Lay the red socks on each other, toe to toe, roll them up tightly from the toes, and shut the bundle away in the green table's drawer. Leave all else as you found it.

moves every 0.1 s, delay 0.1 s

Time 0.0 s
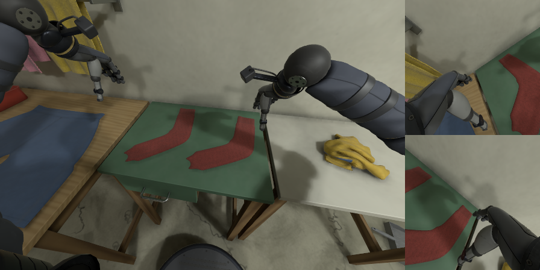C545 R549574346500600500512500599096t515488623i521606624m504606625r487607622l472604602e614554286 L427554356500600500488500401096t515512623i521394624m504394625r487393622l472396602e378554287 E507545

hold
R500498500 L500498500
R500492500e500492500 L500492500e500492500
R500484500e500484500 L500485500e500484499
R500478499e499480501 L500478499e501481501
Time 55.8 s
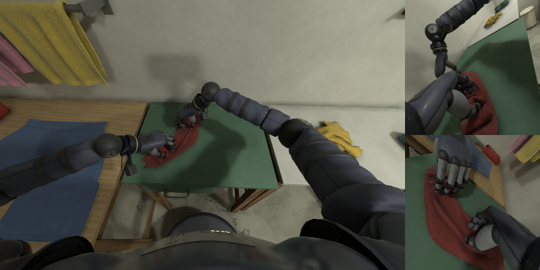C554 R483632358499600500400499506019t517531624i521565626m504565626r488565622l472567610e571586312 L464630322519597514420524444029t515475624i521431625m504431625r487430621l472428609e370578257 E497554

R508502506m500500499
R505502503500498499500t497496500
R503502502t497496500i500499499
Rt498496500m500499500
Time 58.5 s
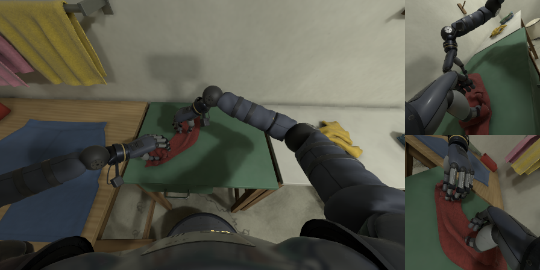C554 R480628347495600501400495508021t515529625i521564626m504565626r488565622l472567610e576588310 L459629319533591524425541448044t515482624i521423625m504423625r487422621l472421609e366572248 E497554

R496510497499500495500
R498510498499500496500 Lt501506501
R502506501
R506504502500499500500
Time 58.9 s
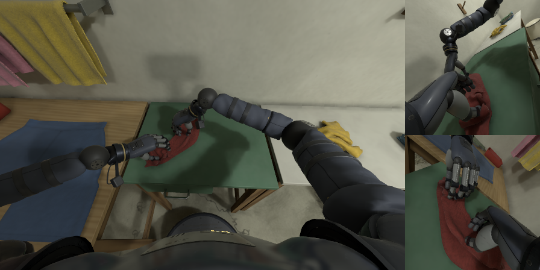C554 R479631346500600500400500508021t515529625i521564626m504565626r488565622l472567610e574587311 L459629319533591524425541448044t515482624i521423625m504423625r487422621l472421609e366572248 E497554

R509502504500498500500 Lt500507500
R511502505500498500500t500499500
R512502506500498500500t500498500i500500499m500500499
R512502506500498500500
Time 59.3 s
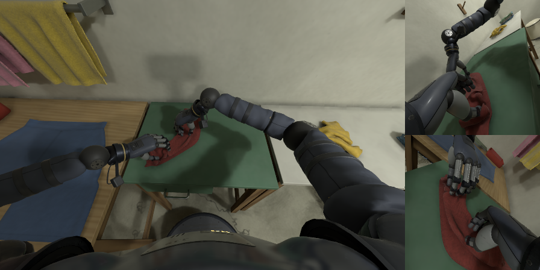C554 R483631348500600500400500505019t516531624i521565626m504565626r488565622l472567610e576587310 L459629319533591524425541448044t515482624i521423625m504423625r487422621l472421609e366572248 E497554

R512502506500497500500t499497500i500500499 Lt500508501
R511501506
R509501505500498499500t499497500
R506502503i500501500m500501500r500498500l500498500
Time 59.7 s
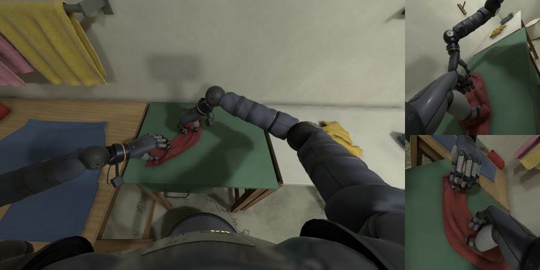C554 R487632349500600500400500502020t515530624i521565625m504565625r488565622l472567610e578587310 L459629319533591524425541448045t515483624i521423625m504423625r487422621l472421609e366572248 E497554

Rt500504499i500498500m500499500r500495500l500496500
Rt501510498i500495499m500498500 Lt501508500
Rt501516496i500491498m500496499
Rt501514496m500496499 Lt501509500
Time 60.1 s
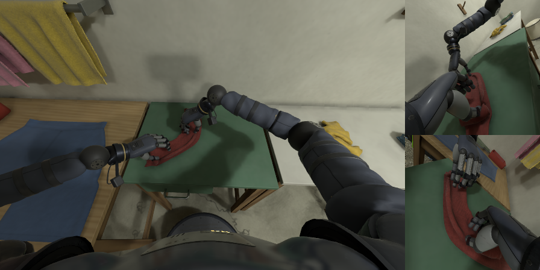C554 R488632350500600500400500501014t516535623i521564625m504564625r488561622l472564610e578587310 L459629319533591524425541448045t515483624i521423625m504423625r487422621l472421609e366572248 E497554

R500501501t500507498i500496499r500499500l500498500
Rt500499501i500499500r500498500
Rt500497501m500499500l500497500
Rt499495502i500500501m500500501r500498500 Lt500509501
Rt499495502
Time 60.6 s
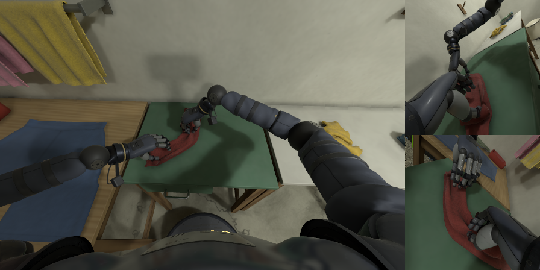C554 R488632350500600500400500501006t516540622i521561624m504561624r488559622l472561610e578587310 L459629319533591524425541448045t515483624i521423625m504423625r487422621l472421609e366572248 E497554

Rt499496502i500501501
Rr500498500l501499500
Rm500499500l500498500
hold
R500500500t500497500m500500501r500501500l500501500 L500503500
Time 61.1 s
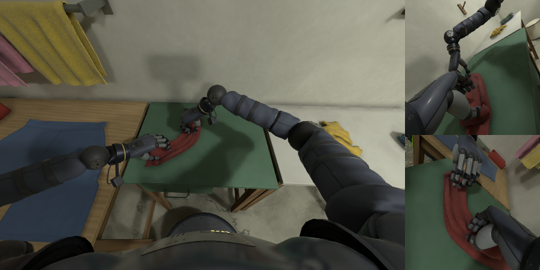C554 R488632350500600500400500501009t515537624i521561625m504561625r488556622l472558610e578587310 L459628319533591524425541448045t515483625i521423625m504423625r487422621l472421609e366572248 E497554

R500497500t500493500i500504500m500504500r500506500l500506500 L500500500t501511500i500499500m500499500r500499500l501498500
R501491501500501500500t500490501i500507500m500507500r500510500l499511500 L499495499499500501500t501517499i500494500m500494500r500494500l501493500
R502485500500502501500t500493501i500504500m500504500r500507500l501506500 L497489497498500502500t501517499l500494500
R508481498500507502500t500493500i500506500m500506500r500509500l501509500 L493487495496500505500
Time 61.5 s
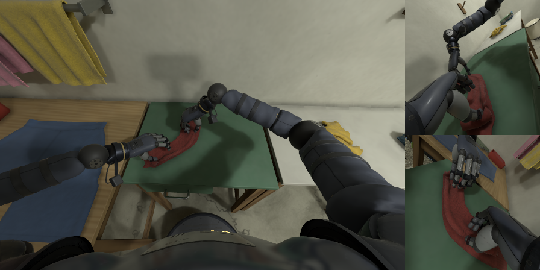C554 R488628350500600500400500503023t515528624i521566625m504566625r488565622l472567610e579586310 L459626318532592522424539447063t516497624i521418625m504418625r487418621l473415609e366571247 E497554

R516479497501513503500 L488488492494500509500t499500500
R523478497502519504500t500497500m500503500 L487490489492500512500t499492500
R527477495502523505500 L485492489491500513500t499490500
R530477494501526505500 L487495490492500511500
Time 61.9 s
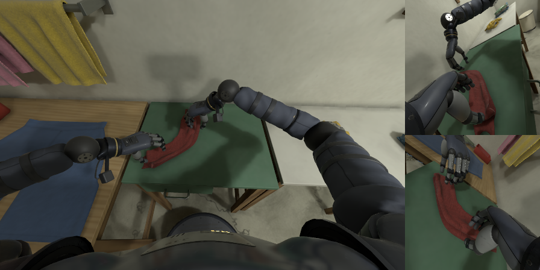C554 R497618348494600504404494529031t515524624i521570625m504570625r488571622l473573610e593584305 L452622314516598512420520444061t515494624i521417625m504417625r487416621l472414609e364566246 E497554

R530479494501526505500 L490497492494500508500
R532480495502526505500 L494498496496500505500
R535483495502526504500
R540488496502526503500 L500500500
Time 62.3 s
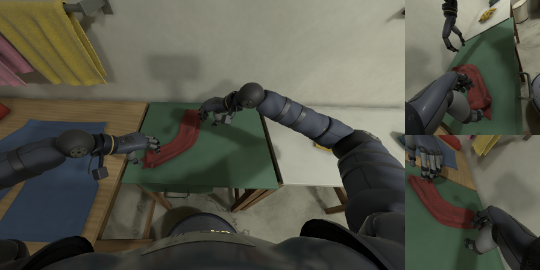C554 R513609346490599511427485566031t515524624i521570625m504570625r488571622l473573610e607582296 L449621312508599506419510443058t515491624i521417625m504417625r487416621l472414609e364565246 E497554

R544492497502527502500e529492475
R546493497503527502500
R545494497503526501500
R546495497503526501500
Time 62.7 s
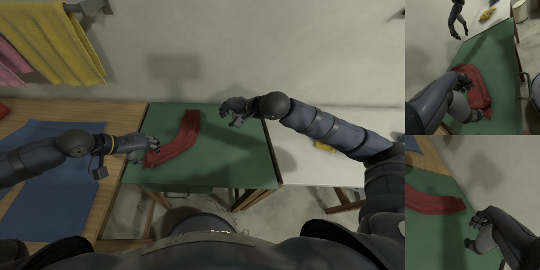C554 R531606345492598518454480587031t515524624i521570625m504570625r488571622l473573610e619579284 L449621312508599506419510443058t515491624i521417625m504417625r487416621l472414609e364565246 E497554

R546495497503527501500
R545494497503526501500
R543494498503525501500
R535496498502520501500
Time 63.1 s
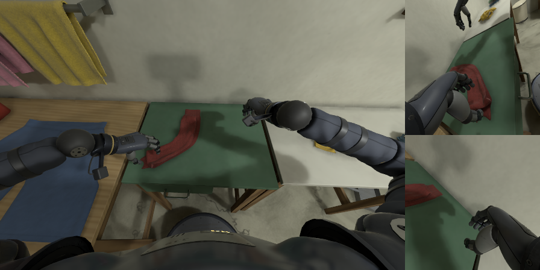C554 R551604344498597525491475596031t515524624i521570625m504570625r488571622l473573610e627576274 L449621312508599506419510443058t515491624i521417625m504417625r487416621l472414609e364565246 E497554

R524498498501514501500
R513499500500508500500
hold
R500500500
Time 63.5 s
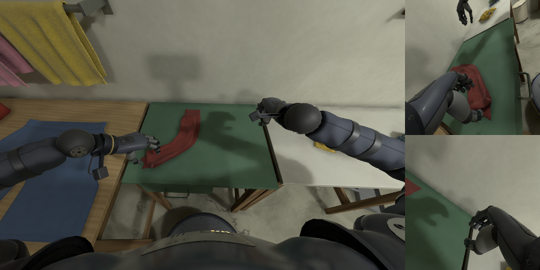C554 R558603344501597526505474596031t515524624i521570625m504570625r488571622l473573610e628575272 L449621312508599506419510443058t515491624i521417625m504417625r487416621l472414609e364565246 E497554

hold
Lt500498500i500501500m500501500r500501500
L499502502l500501500
L499506504
L498512507499501501500
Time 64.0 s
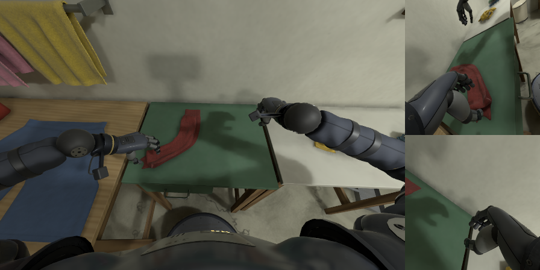C554 R558603344501597526505474597031t515524624i521570625m504570625r488571622l473573610e628575272 L449622312508599506419510443056t515489624i521418625m504418625r487417621l472415609e364565247 E497554

L498517509499501502500
L499519508499501502500
L500519505
L501515502
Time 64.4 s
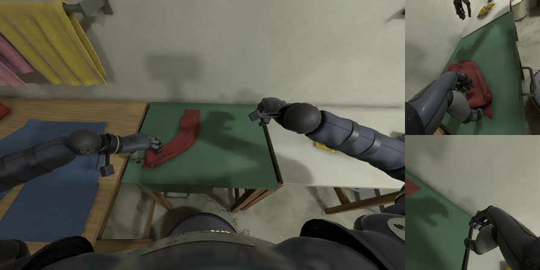C554 R558603344501597526505474597031t515524624i521570625m504570625r488571622l473573610e628575272 L448629315506600504418507444056t515489624i521418625m504418625r487417621l472415609e366569250 E497554

L501509501t500499500i500501500m500501500r500501500
L501504501t500496500i500502500r500506500l500506500
L501504501500500499500t501485500i500507500m500503500
L501504501501500498500t500494500i500505500m500505500r500504500l500504500
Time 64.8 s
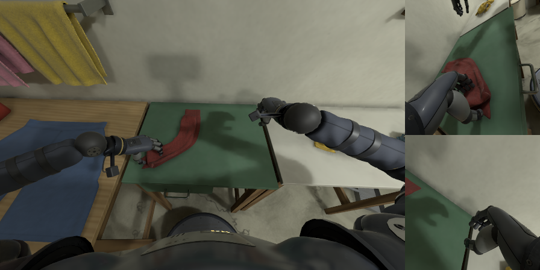C554 R558603344501597526505474597031t515524624i521570625m504570625r488571622l473573610e628575272 L449632316506600504418507444053t515488624i521420625m504419625r487422621l472420609e366571251 E497554

L501504502t500495500i500504500m500505500r500502500l500501500
L501504501501500498500t500497500i500503500m500505500r500503500l500503500
L501504501501500498500t500494500i500503500m500501500r500505500l500505500
L501504501501500498500t501480497i500509499m500503499
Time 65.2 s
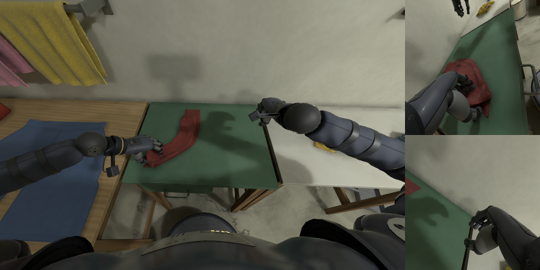C554 R558603344501597526505474597031t515524624i521570625m504570625r488571622l473573610e628575272 L449632317508600505418509444045t515484624i521425625m504424625r487424622l472422609e366571251 E497554

L501504501502500497500t503465490i499517496m500508497r500504500l500503500
L502504501t504466489i499518495m500510497r500504500l500503500
L501501501501500498500t504469486i499520494m500513497r500506500l500506500
L501500501501500498500t498518507i501492503m500501503
